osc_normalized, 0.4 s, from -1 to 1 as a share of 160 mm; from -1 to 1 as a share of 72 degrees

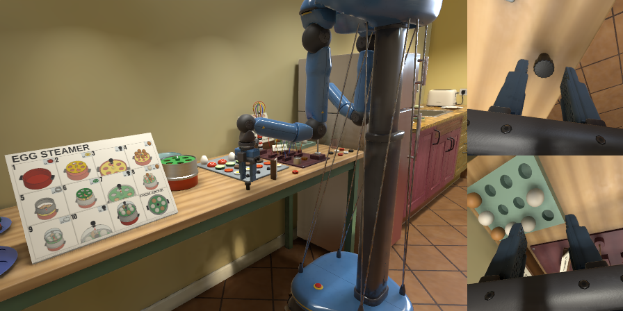R 418 -263 198, 29 -4 -96, -92 25 -29, 47. L 195 507 55, 0 0 -100, -98 -19 0, 40. Base. Camera -654 1272 446, 75 -61 -25, -64 -77 -5

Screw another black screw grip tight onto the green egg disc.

[0.000, 0.000, 0.000, 0.000, 0.000, 0.000, 0.01, 0.005, 0.001, -0.150, 0.000, 0.000, 0.000, 0.16, 0.000, 0.000, 0.000]
